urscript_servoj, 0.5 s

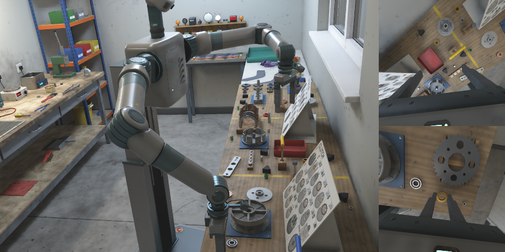R joints 80 67 -123 90 -95 48 14, 498 -544 48, -1 0 -100, 21 -98 0, 35. L joints 92 46 -97 110 89 -84 45, 571 238 297, 0 0 -100, -33 -94 0, 128. Torso joints 922. Base. Camera 862 -1442 953, -40 83 -40, 91 40 -10
servoj([1.3970, 1.1687, -2.1426, 1.5684, -1.6591, 0.8428, 0.2416]) # right
rq_move(186) # right
servoj([1.5985, 0.8021, -1.6912, 1.9197, 1.5539, -1.4720, 0.7817]) # left
rq_move(0) # left
set_torso([0.922])
set_base([0.000, 0.000, 0.0000])

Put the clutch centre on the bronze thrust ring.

servoj([1.3966, 1.1676, -2.1423, 1.5661, -1.6571, 0.8430, 0.2397]) # right
rq_move(206) # right
servoj([1.5574, 0.7429, -1.7000, 1.8359, 1.5230, -1.4422, 0.7527]) # left
rq_move(115) # left
